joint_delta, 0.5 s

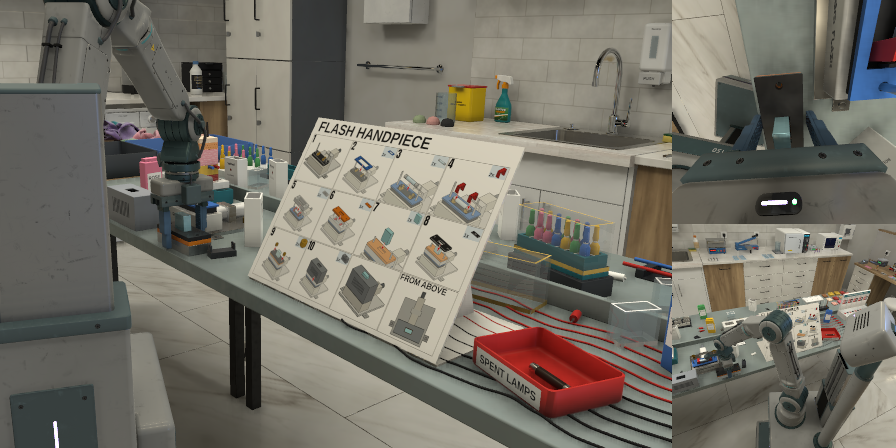R joints 30 13 -3 121 1 47 -54, 396 -215 16, 0 0 -100, 35 -94 0, 62. Torso joints 401. Base. Camera -893 -51 384, 91 -34 -25, -34 -94 2

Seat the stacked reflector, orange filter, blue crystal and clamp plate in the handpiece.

R499487500492499521501474 B500500500
